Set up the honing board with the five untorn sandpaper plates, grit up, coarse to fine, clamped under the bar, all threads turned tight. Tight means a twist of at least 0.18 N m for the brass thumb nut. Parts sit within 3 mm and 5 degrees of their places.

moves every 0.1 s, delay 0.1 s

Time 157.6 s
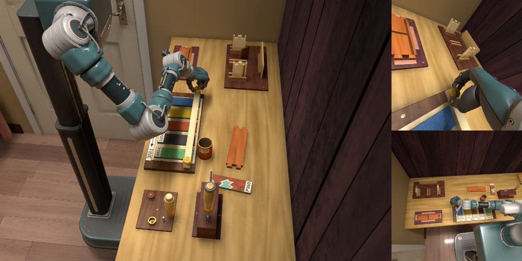C548 R500756549505600503581495559026t515528624i524568625m505570625r490543556l478541551e461710450

Rt500497500r500499502l500499501
Ri500501500m501500500r500499504l500499503
Rt500498500
Rr500499506l501499506
Rt500499501l500500504
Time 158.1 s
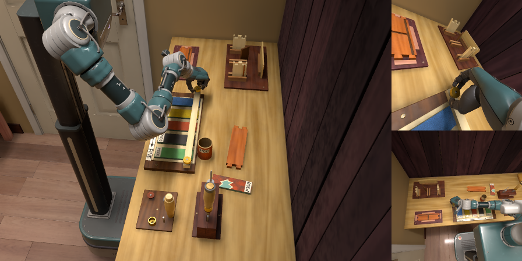C548 R500756549505600503581495559030t515525624i524569625m506570625r490542559l478540553e461710450

Rt500499501r500500503l500500503
Rr500500502l500500502
Rr500500502
hold
Rr500499501
R500500500r500499501l501499501
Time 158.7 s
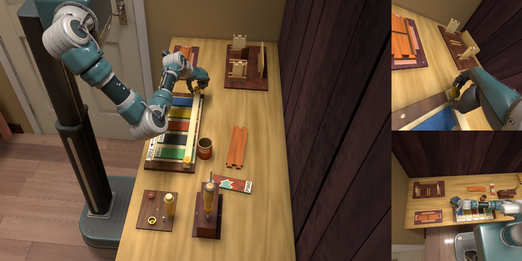C548 R500756549505600503581495559031t515524625i524570625m506570625r490541565l478540559e461710450

R506501494499500501500
R512503489498500503500
R516502495
R514501506499500501500
